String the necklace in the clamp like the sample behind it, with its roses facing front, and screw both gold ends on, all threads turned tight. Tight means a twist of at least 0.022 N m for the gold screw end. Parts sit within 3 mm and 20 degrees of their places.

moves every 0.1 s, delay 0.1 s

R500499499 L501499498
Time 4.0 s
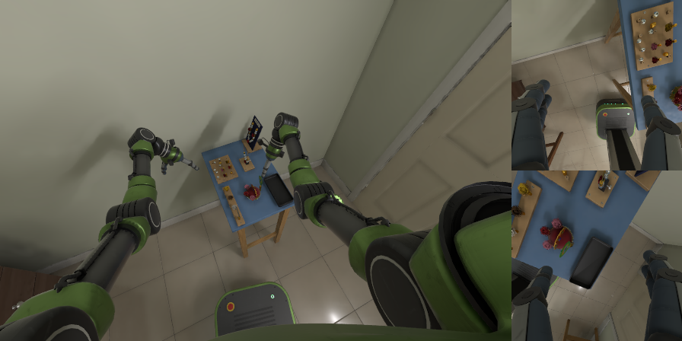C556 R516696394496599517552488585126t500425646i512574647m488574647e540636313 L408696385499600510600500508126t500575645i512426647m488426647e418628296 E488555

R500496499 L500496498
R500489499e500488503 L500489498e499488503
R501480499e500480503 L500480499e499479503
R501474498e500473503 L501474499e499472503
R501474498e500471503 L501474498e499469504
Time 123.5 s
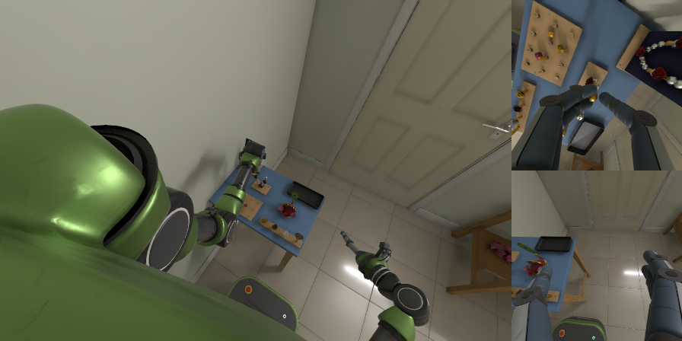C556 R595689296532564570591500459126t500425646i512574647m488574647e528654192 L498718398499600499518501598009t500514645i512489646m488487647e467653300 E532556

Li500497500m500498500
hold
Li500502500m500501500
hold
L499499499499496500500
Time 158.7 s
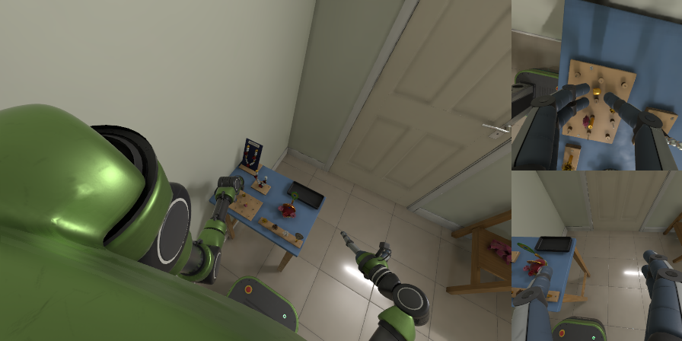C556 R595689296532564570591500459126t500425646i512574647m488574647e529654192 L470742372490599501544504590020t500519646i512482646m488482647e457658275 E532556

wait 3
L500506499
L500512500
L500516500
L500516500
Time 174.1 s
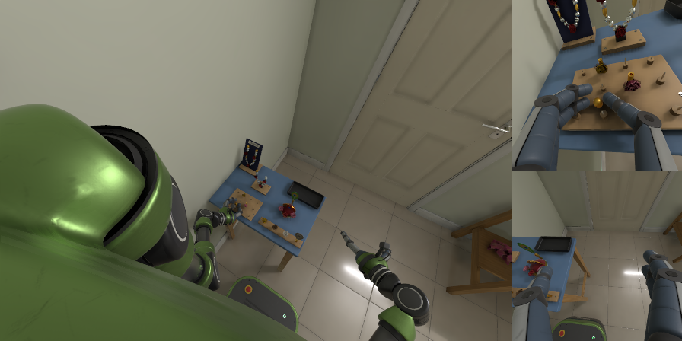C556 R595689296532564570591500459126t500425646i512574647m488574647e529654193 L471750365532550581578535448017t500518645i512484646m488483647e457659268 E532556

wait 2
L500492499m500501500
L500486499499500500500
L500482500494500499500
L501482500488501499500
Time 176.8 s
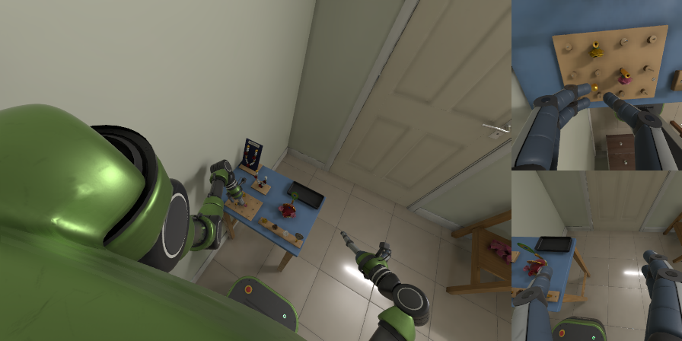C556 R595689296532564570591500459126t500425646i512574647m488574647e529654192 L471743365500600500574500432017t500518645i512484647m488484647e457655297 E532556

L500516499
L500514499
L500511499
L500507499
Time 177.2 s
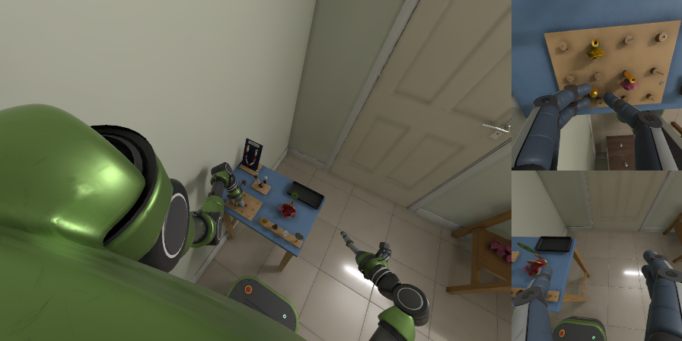C556 R595689296532564570591500459126t500425646i512574647m488574647e529654192 L471749365500600500573500432017t500518645i512484647m488484647e457654299 E532556

L500505499
hold
hold
hold
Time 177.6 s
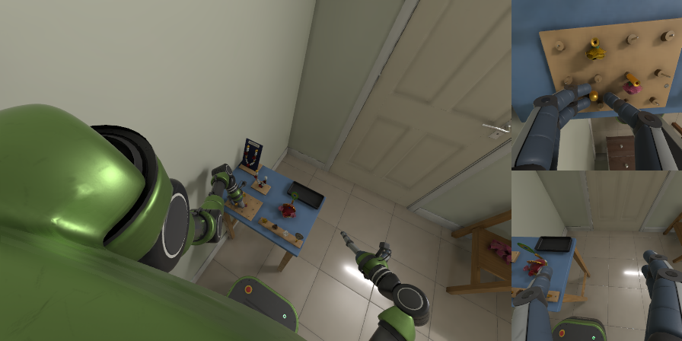C556 R595689296532564570591500459126t500425646i512574647m488574647e529654192 L471751365500600500574500432017t500518645i512484647m488484647e457654301 E532556

hold
Lt500495500i500505500m500505500
hold
Li500505500m500505500
Lt500495500i500505500m500505500
Lt500495500i500505500m500505500
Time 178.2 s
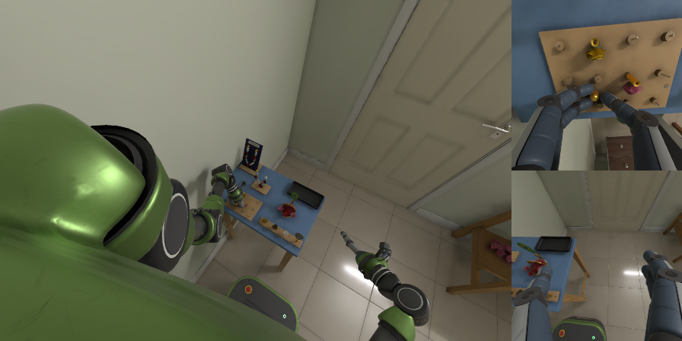C556 R595689296532564570591500459126t500425646i512574647m488574647e529654192 L471751365500600500574500432009t500514645i512488647m488488647e457654301 E532556

Lt500495500i500505500m500505500
Lt500501500i500506500m500501500
Lt500497499i500502499m500503499
Lt500494497i500504498m500505498
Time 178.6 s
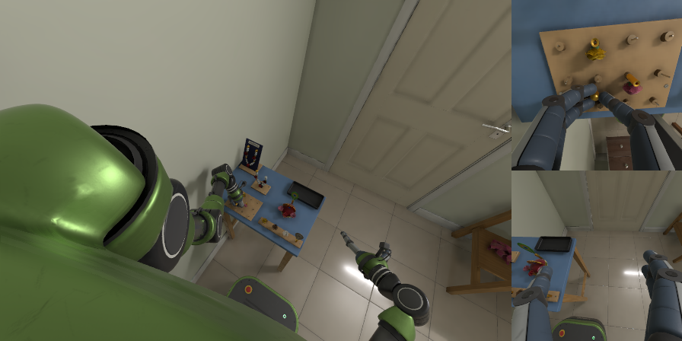C556 R595689296532564570591500459126t500425646i512574647m488574647e529654192 L471751365500600500574500432003t500511646i512492647m488491647e457654301 E532556

Li500502498
L500499499t500493498i500504498m500505498
L500496499
L500492499
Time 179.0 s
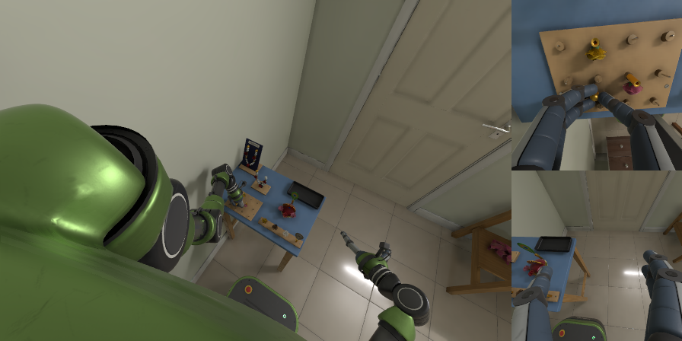C556 R595689296532564570591500459126t500425646i512574647m488574647e529654192 L471751365500600500574500432001t500510645i512492646m488491647e457654301 E532556

L500488499
L499484498
L499481499
L500483499
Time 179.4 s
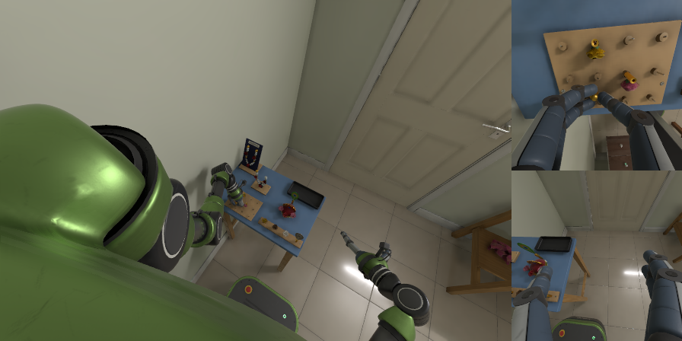C556 R595689296532564570591500459126t500425646i512574647m488574647e529654192 L471748364500600500573500432001t500510646i512492646m488491647e457654299 E532556

L500489499
L500494499
hold
hold
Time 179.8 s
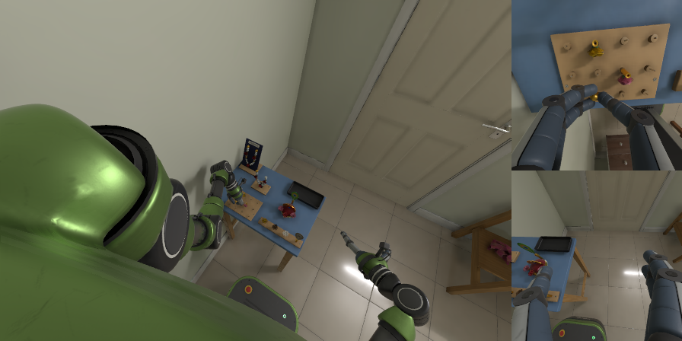C556 R595689296532564570591500459126t500425646i512574647m488574647e529654192 L471744365500600500574500432001t500510646i512492646m488491647e457655297 E532556

hold
L507494503502495505500
L515488508505489511500
L526481514507480516500
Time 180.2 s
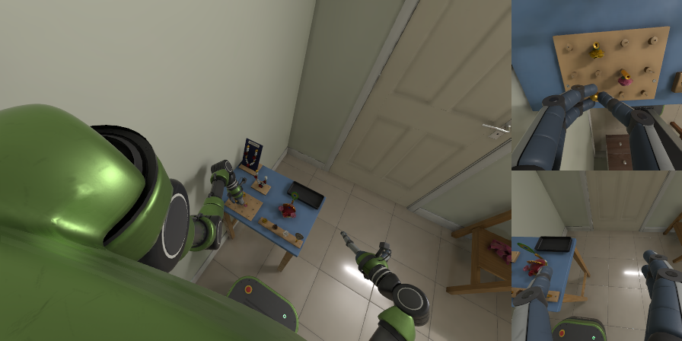C556 R595689296532564570591500459126t500425646i512574647m488574647e529654192 L472743365497600501575503434001t500510646i512492646m488491647e457655296 E532556

L533475518509472519500
L538471521510464517500
L540468523510459514500
L539468523510455508500
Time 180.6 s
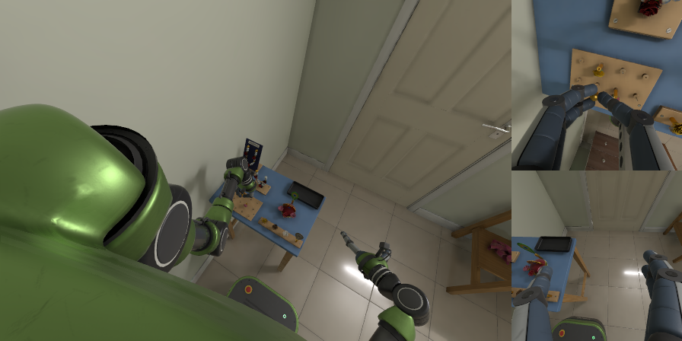C556 R595689296532564570591500459126t500425646i512574647m488574647e529654192 L482735372476597506589525462001t500510646i512492646m488491647e461656293 E532556

L538469523510453503500
L536471521509452498500
L534471521509453493500
L533472521508453489500
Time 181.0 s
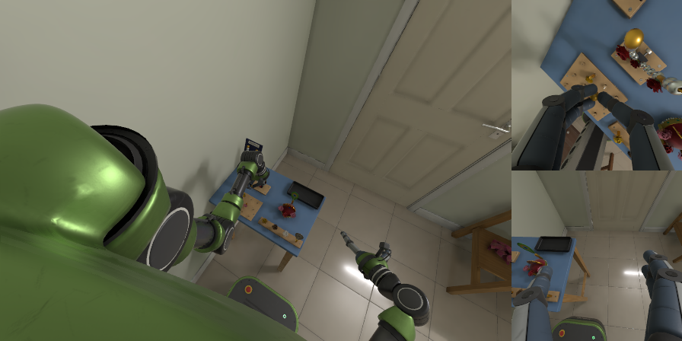C556 R595689296532564570591500459126t500425646i512574647m488574647e528654192 L494725379470595501594530514001t500510646i512492646m488491647e465655295 E532556

L531473520508455486500
L529475519507458484500
L527477517506462483500
L523482514505469484500
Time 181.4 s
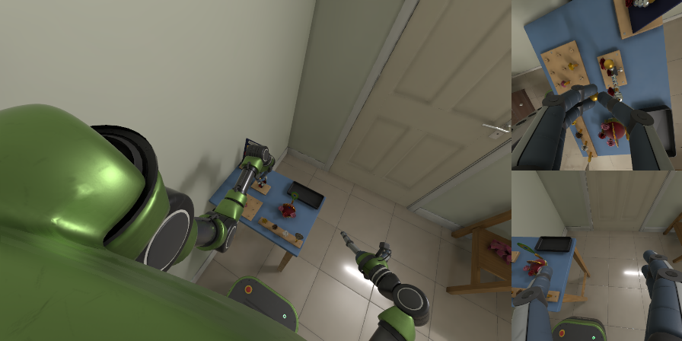C556 R595689296532564570591500459126t500425646i512574647m488574647e528654192 L504717386485599498578514560001t500510646i512492646m488491647e467654296 E532556

L518488511503477487500
L512496507502486491500t500497498i500503499m500504498
L507503504
hold
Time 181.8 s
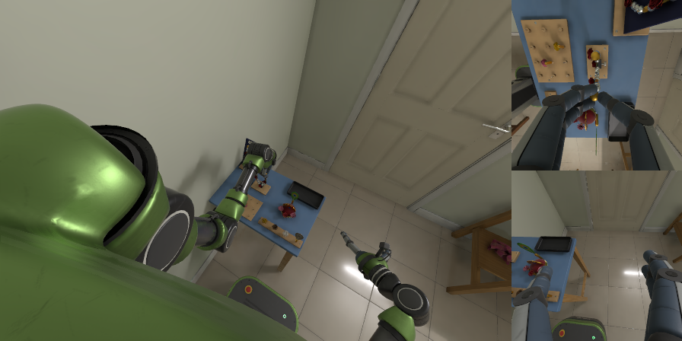C556 R595689296532564570591500459126t500425646i512574647m488574647e528654192 L510714390499600499562502579001t500510645i512492646m488491647e467654297 E532556

L501503500500499500500
hold
hold
hold
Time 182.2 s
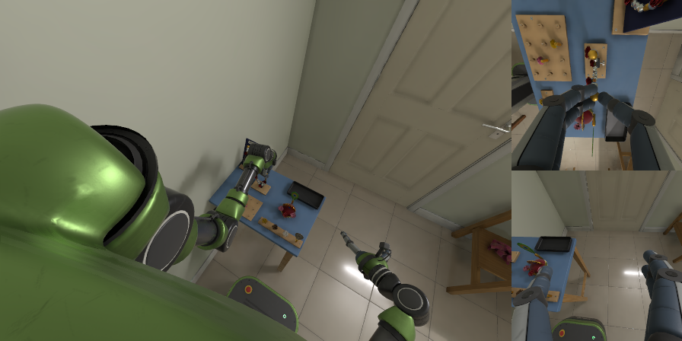C556 R595689296532564570591500459126t500425646i512574647m488574647e528654192 L511715390500600499561501579001t500510645i512493646m488491647e467654297 E532556

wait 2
L499502499
L498504498
L498505498
L499505498
L499504499
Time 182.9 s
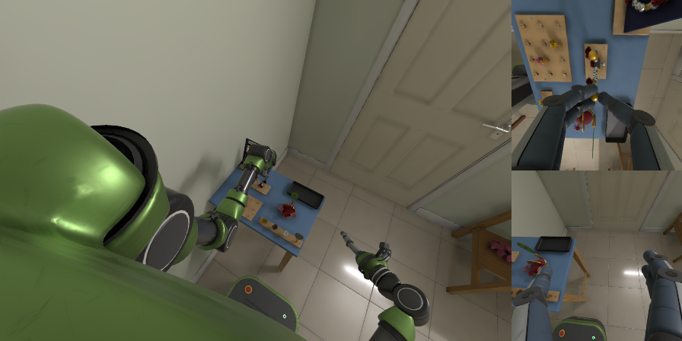C556 R595689296532564570591500459126t500425646i512574647m488574647e528654192 L511716390499600499561501579001t500510645i512493646m488491647e467654297 E532556

L500503499
L500502500
L500502500
hold
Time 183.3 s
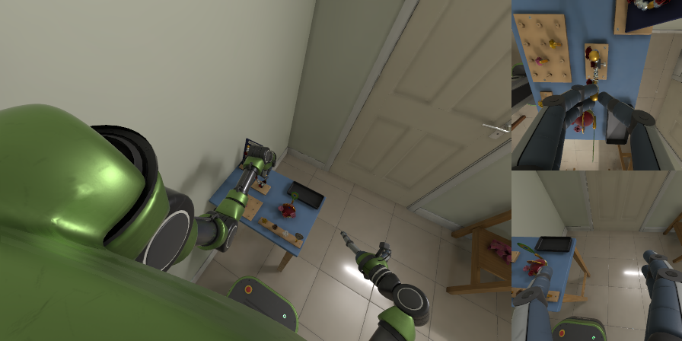C556 R595689296532564570591500459126t500425646i512574647m488574647e528654192 L511717390499600499561501579001t500510645i512492647m488491647e467654297 E532556

Lt500496499
Lt500495499m500505499
Li500504498m500505498
Lt500495498
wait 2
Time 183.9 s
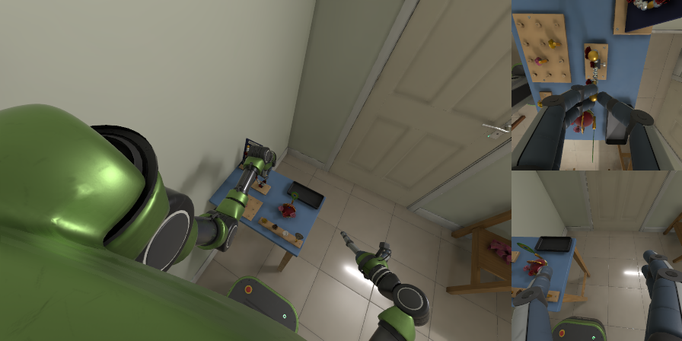C556 R595689296532564570591500459126t500425646i512574647m488574647e529654192 L511718390499600499561501579000t500509645i512492646m488491647e467654297 E532556

hold
L500500499500504500500
L500500499500513500500
L500500498500525500500
L500500498500536500500
L500500498500548500500
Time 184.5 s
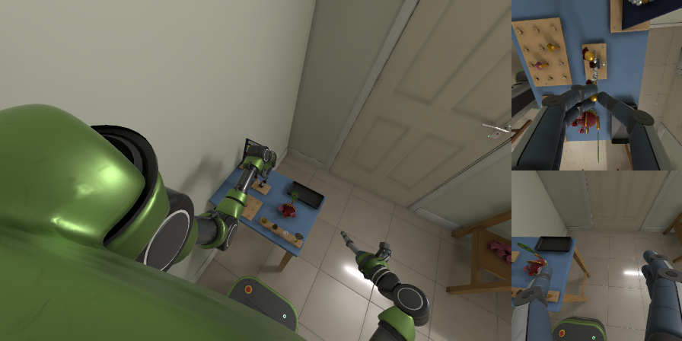C556 R595689296532564570591500459126t500425646i512574647m488574647e528654192 L511718390499600499570502572000t500509645i512492646m488491647e467654298 E532556

L500500498500559499500
L500500498500567499500
L500500497500572499500
L500500497500574499500
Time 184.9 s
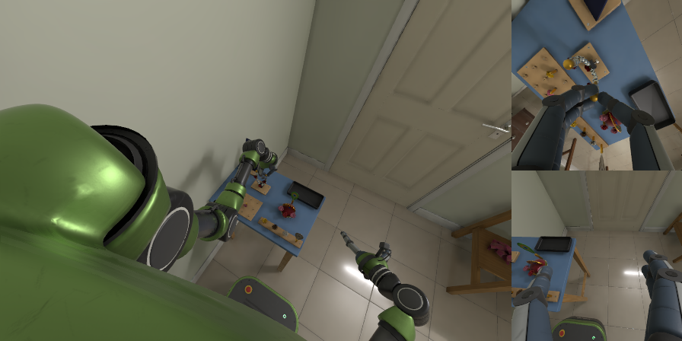C556 R595689296532564570591500459126t500425646i512574647m488574647e528654192 L511718390498600499598502520000t500509645i512493646m488491646e468651305 E532556

L499499498499574499500
L499499498499574499500
L498499498499573500500
L498499498499570500500
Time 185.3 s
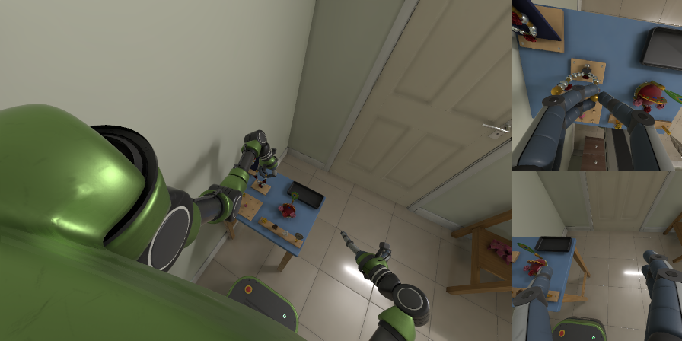C556 R595689296532564570591500459126t500425646i512574647m488574647e528654193 L511718389498600502581502441000t500510645i512493646m488492646e472644318 E532556

L498499499499563500500
L498499499499554500500
L498499499499543501500
L499499499499530501500
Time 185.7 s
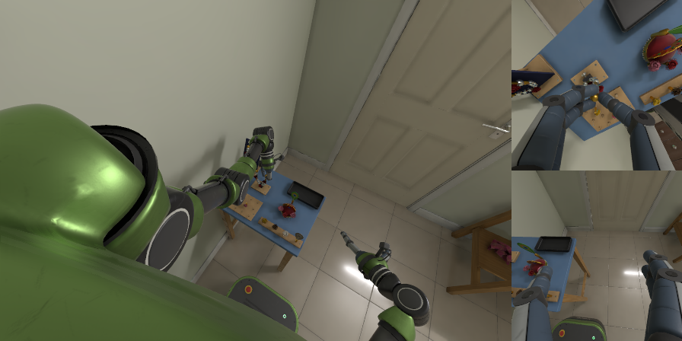C556 R595689296532564570591500459126t500425646i512574647m488574647e528654192 L510718388500600502521502402000t500510645i512493646m488492646e477637327 E532556

L499499499500517501500
hold
hold
Lt500495498i500502499m500504499
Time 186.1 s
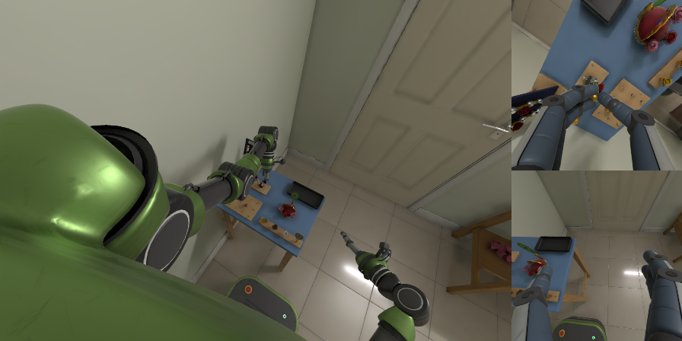C556 R595689296532564570591500459126t500425646i512574647m488574647e528654192 L510718388500600501495501400000t500510645i512493646m488492646e480634329 E532556

Lt500496499i500502500m500503499
hold
Lt500499499i500499500m500501499
Lt500504500i500494500m500496500
Lt500507500i500491500m500492500
Lt500507500i500491500
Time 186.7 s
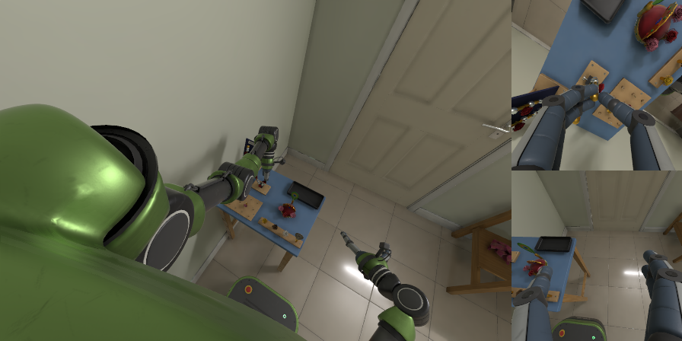C556 R595689296532564570591500459126t500425646i512574647m488574647e528654192 L510718388500600502494502400003t500511645i512492646m488491646e480634329 E532556

Lm500494500
Lt500502500m500498500
hold
hold
hold
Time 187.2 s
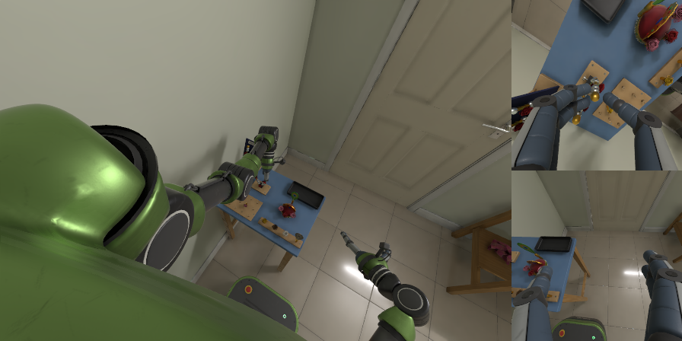C556 R594689296532564570591500459126t500425646i512574647m488574647e528654192 L510718388500600502494502400017t500518645i512483646m488483646e480634329 E532556

L500499499500499500500
L500500499502493500500
L500500499504484500500
L500500498507473501500
L501500498509463502500
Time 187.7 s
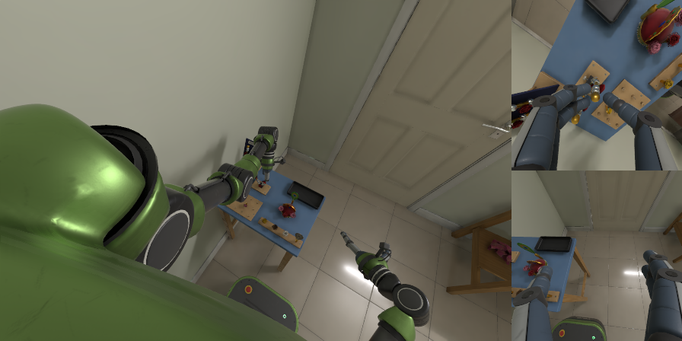C556 R594689296532564570591500459126t500425646i512574647m488574647e528654192 L510718388500600503501503400017t500518645i512483646m488483646e479636327 E532556

L502500497511452504500
L503501497513444506500
L504501498513439508500
L505501499511436509500
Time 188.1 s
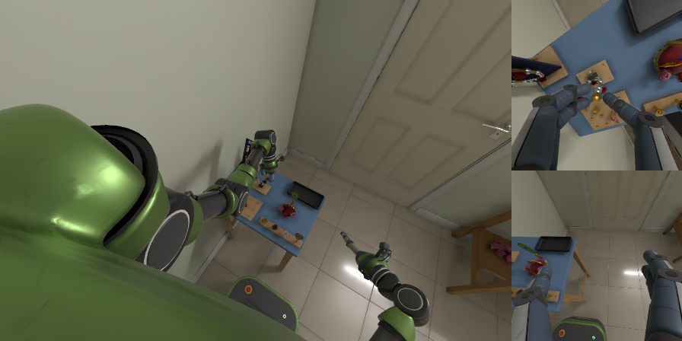C556 R595689296532564570591500459126t500425646i512574647m488574647e528654192 L511718389491599513547516413017t500518645i512483646m488483646e476643318 E532556

L504500501508435508500
L503500502505435506500
L502500502502435504500
L501500503501436502500
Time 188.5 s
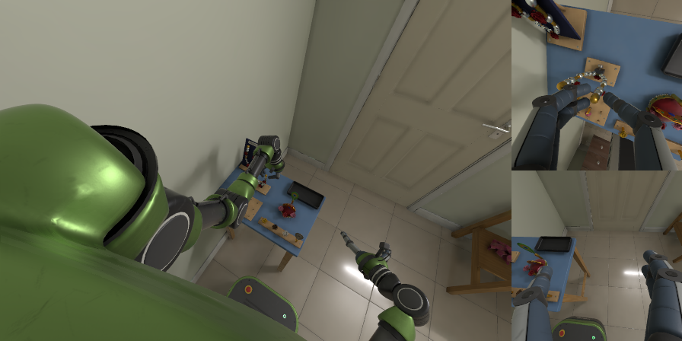C556 R595689296532564570591500459126t500425646i512574647m488574647e528654192 L511719389472595510590530468017t500518645i512483646m488483646e475647312 E532556

L500499503500436500500
L499499503501436499500
L499499503501441499500
L499499502501448500500
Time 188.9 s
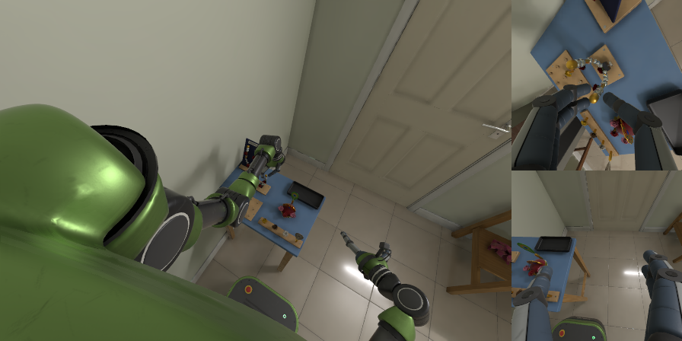C556 R594689296532564570591500459126t500425646i512574647m488574647e528654192 L511719390471595488588532535017t500518645i512483646m488483646e476646313 E532556

L499499501500458500500
L499499501500468500500
L499499500501480500500
hold
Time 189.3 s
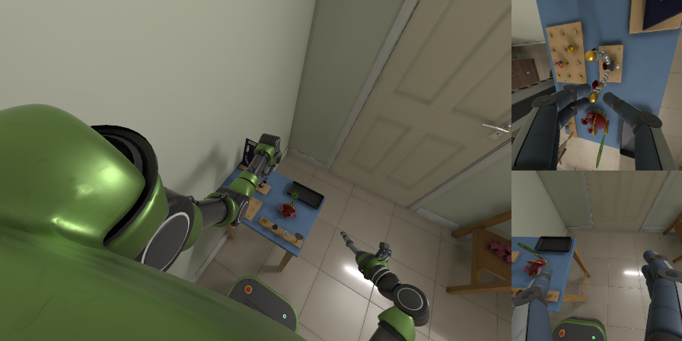C556 R595689296532564570591500459126t500425646i512574647m488574647e528654192 L511719390481595475559531574017t500518645i512483646m488483646e476646313 E532556

L499499499
L500499499500499500500
hold
hold
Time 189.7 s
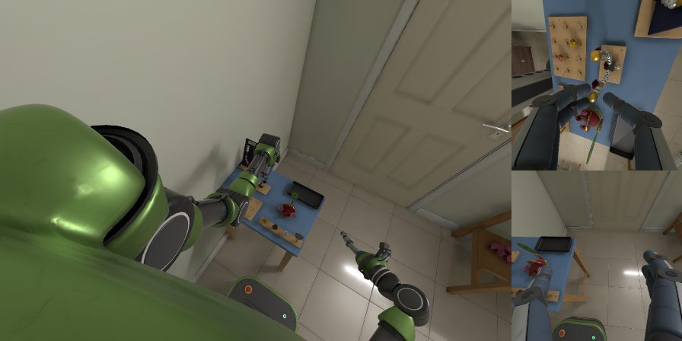C556 R595689296532564570591500459126t500425646i512574647m488574647e528654192 L511719391483595474552531580017t500518645i512483646m488483646e476646313 E532556

Lt500496500i500504500m500504500
hold
Lt500496500m500504500
Lt500496500i500504500m500505500
Lt500496500i500504500m500502500
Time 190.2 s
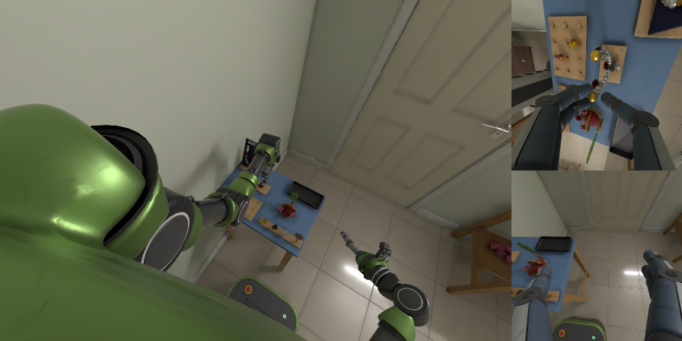C556 R595689296532564570591500459126t500425646i512574647m488574647e528654192 L511719391483595474552531579011t500514645i512486646m488486647e476646313 E532556

Lt500496500i500504500m500499500
Lt500496500i500505500
Lt500496500i500505500m500499500
Lt500500501i500506500
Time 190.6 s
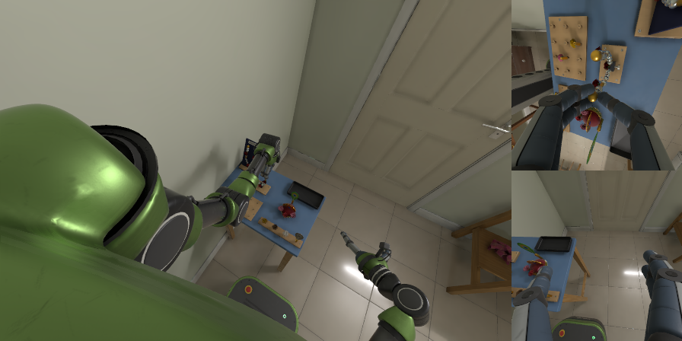C556 R595689296532564570591500459126t500425646i512574647m488574647e528654192 L511719391483595474552531579005t500510645i512489647m488487647e476646313 E532556

Lt500501500i500507499
Lt500497498i500504498m500503499
Lt500493497i500504497m500505498
hold
